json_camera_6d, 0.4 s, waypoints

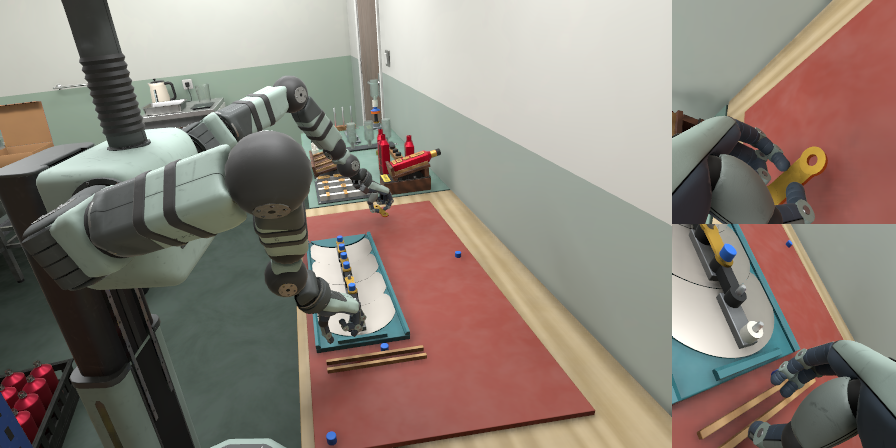R 11 211 842, 8 90 43, 87 -27 41, 34, tips 13 16 104, 20 63 105, 5 62 105, -8 34 55. L 146 -39 1407, 10 90 43, -89 28 -37, 7, tips 15 -24 91, 15 -51 92, 5 -37 56, -8 -34 50. Base. Camera 1434, -10 -90 -43
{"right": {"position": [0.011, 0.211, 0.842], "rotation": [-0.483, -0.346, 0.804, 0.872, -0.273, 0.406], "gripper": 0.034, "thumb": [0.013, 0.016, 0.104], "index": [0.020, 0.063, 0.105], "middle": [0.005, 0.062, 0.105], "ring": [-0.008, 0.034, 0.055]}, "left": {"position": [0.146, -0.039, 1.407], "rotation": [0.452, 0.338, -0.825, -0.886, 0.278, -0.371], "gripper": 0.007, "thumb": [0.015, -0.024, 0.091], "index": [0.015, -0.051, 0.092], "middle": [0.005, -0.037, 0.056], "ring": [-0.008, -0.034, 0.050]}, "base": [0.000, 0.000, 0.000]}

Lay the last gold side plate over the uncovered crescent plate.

{"right": {"position": [-0.001, 0.266, 0.762], "rotation": [-0.418, -0.359, 0.834, 0.904, -0.258, 0.342], "gripper": 0.034, "thumb": [0.013, 0.016, 0.104], "index": [0.020, 0.063, 0.105], "middle": [0.005, 0.063, 0.105], "ring": [-0.008, 0.034, 0.055]}, "left": {"position": [0.127, -0.003, 1.316], "rotation": [0.390, 0.356, -0.849, -0.915, 0.254, -0.314], "gripper": 0.000, "thumb": [0.015, -0.027, 0.089], "index": [0.016, -0.047, 0.090], "middle": [0.005, -0.037, 0.054], "ring": [-0.008, -0.035, 0.049]}, "base": [0.000, 0.000, 0.000]}
